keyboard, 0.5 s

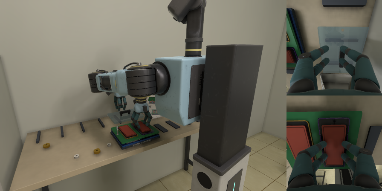R -15 405 829, 0 100 0, 88 0 48, 36, tips 18 -26 131, 19 26 131, -19 26 131, -19 -26 131. L -160 369 1007, 1 100 -1, -48 2 88, 26, tips 19 21 131, 19 -21 131, -19 -21 131, -19 21 131. Base. Camera 1267, 0 27 96, 100 1 0

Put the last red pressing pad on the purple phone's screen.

R> d1 x15 L> d18 f3 w31 x1
